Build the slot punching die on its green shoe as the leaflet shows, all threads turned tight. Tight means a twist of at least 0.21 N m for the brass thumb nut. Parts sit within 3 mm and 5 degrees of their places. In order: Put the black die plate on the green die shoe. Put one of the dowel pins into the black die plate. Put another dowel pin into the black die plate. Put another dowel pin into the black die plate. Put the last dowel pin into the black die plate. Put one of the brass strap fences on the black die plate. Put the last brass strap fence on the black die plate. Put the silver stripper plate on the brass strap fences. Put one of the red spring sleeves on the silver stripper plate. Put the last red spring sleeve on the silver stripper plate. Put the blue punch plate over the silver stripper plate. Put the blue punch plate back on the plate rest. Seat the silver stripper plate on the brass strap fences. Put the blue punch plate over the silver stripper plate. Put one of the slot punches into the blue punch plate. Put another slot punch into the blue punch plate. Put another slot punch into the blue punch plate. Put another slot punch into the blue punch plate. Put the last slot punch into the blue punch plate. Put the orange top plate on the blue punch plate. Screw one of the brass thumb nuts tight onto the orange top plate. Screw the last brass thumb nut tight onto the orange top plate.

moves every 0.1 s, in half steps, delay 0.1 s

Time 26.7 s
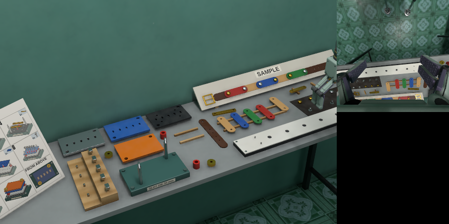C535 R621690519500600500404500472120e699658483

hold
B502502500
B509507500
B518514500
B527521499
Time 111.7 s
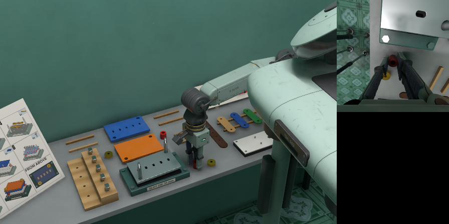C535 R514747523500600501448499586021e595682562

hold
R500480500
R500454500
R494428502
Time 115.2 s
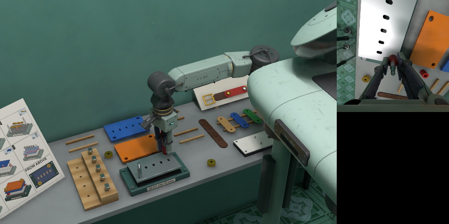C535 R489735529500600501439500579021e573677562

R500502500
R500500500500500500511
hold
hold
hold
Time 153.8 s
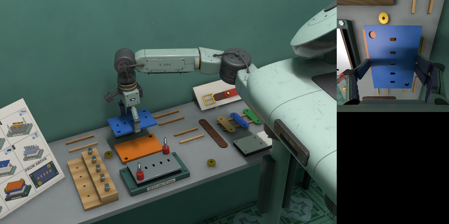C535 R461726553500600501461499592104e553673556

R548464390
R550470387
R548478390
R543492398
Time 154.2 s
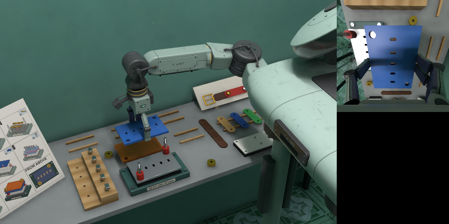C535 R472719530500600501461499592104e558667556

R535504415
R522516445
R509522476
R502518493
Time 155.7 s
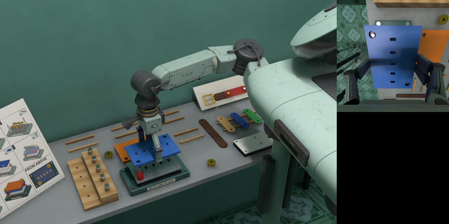C535 R478726514500600500461500592104e558669556

R500524500
R500528500
R500532500
R500526500
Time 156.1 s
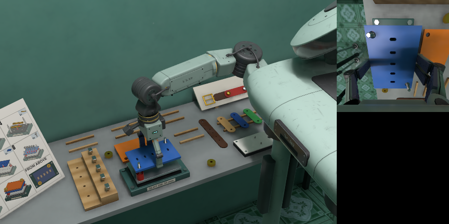C535 R478732514500600500461500592104e558671557

R500516500
R500506500
hold
hold
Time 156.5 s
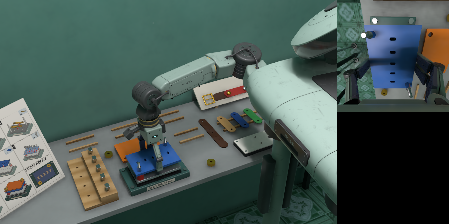C535 R478735514501600501461500592104e557672557

R500502500500500500510
R500502500500500500509
hold
hold
hold
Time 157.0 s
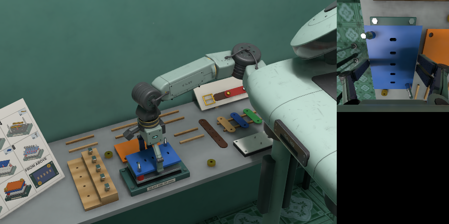C535 R478735514501600501461499592113e557672557

hold
hold
R500484500498500501500
R500468500
R500466500
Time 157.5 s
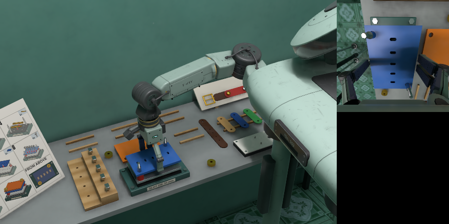C535 R478733514500600500461500592113e558671557

R500474500
R500486500
hold
hold
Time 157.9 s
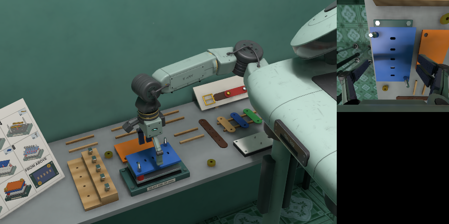C535 R478728514500600500461500592113e558669557

R500500500500500500460
R500500500500500500460
R500500500500500500460
R500500500500500500460
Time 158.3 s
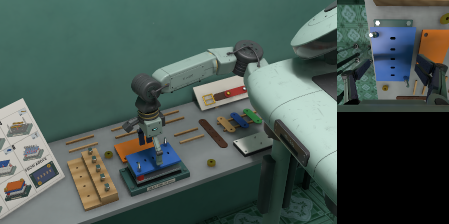C535 R478728514500600500461500592100e558669557

R500500500500500500460
R500500500500500500460
R500500500500500500460
R500500500500500500460
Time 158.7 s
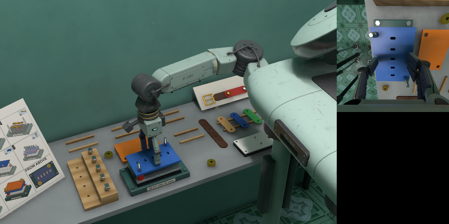C535 R478728514500600500461500592064e558669557

R500500500500500500460
R500500500500500500460
R500500500500500500460
R500500500500500500463
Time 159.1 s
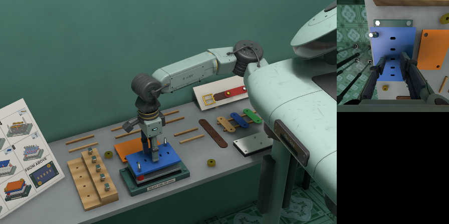C535 R478728514500600500461500592028e558669557

hold
hold
hold
hold
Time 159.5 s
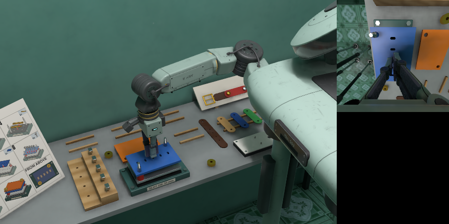C535 R478728514500600500461500592000e558669557

R503500501
R510500511
R518500524
R521502531
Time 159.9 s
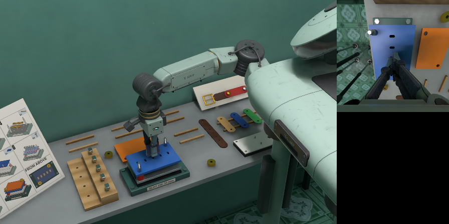C535 R480728517500600500461500592000e561670557

R519504527
R512510517
R504514505
R501518502
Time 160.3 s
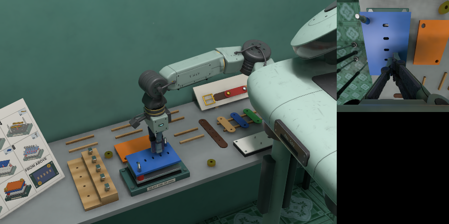C535 R483730520500600500461500592000e565671559

R500518500
R500522500
R500528500
R500534500
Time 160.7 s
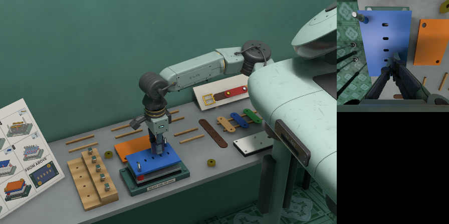C535 R483730521500600500461500592000e565671559

R500540500
R500542500
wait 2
R497504499
R491470497499500498524
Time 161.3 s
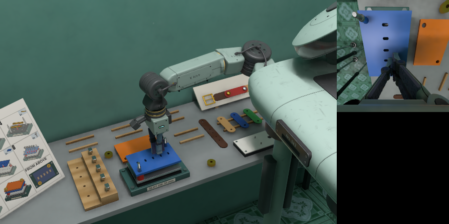C535 R483730521500600500461500592000e565671559

R468454487500500500500
R443454474
R413478465
R392496459
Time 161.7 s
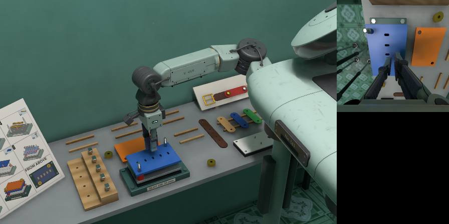C535 R474723517500600500461500592016e553667554

R385506455
R384516454
R394528459
R404538462
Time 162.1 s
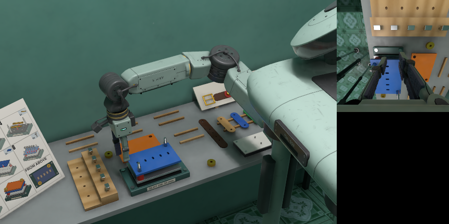C535 R450725508501600500461501592030e529670543

R430540472
R460538486
R484524497
hold
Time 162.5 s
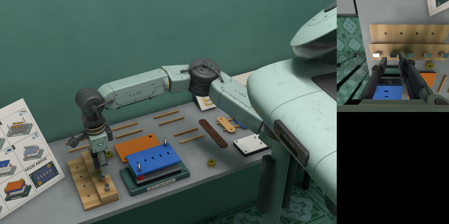C535 R437733503501600500461500592030e520675536

hold
hold
hold
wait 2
R499512498
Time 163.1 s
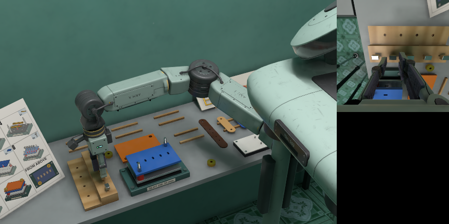C535 R437733503500600500461500592030e521675537

R497524499
R499526498
R500522500
hold
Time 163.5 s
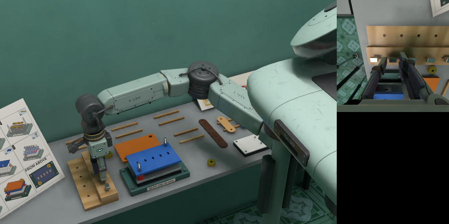C535 R437737502500600500461500592030e520677537

hold
R500500500
R500500500500500500479
hold
hold
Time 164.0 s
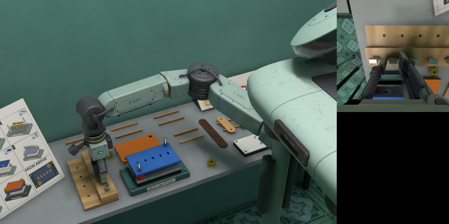C535 R437738503500600500461500592029e520677537

hold
hold
hold
hold
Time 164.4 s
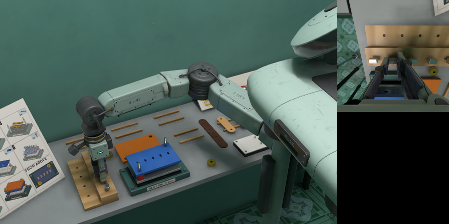C535 R437738503500600500461500592019e520677537

hold
hold
hold
R500480500
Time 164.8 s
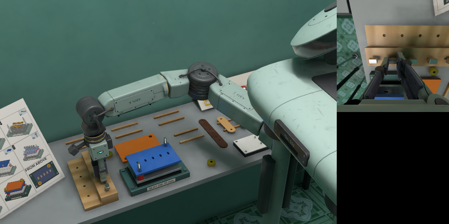C535 R437738503500600500461500592019e520677537

R500458500
R504438501
R513432502
R535430512
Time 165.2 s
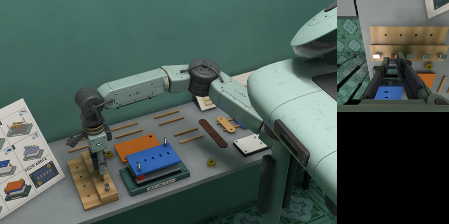C535 R437729503500600500461500592019e521673536

R561432520
R585444529e574470545
R601458532e586480552
R608470534
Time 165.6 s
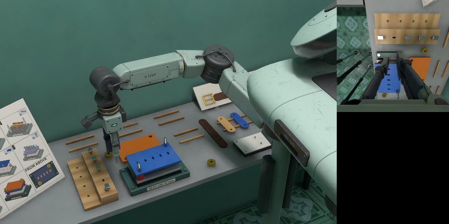C535 R455715508499600500461499592019e537665545

R612480535
R613492537
R610502536
R598514529
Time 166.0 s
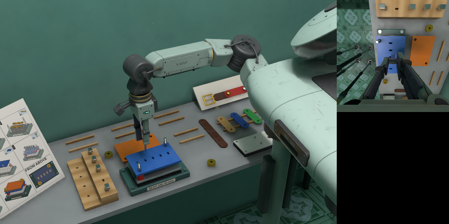C535 R478712516499600500461499592019e559663555

R581524524
R552532517
R523532507
R507522502
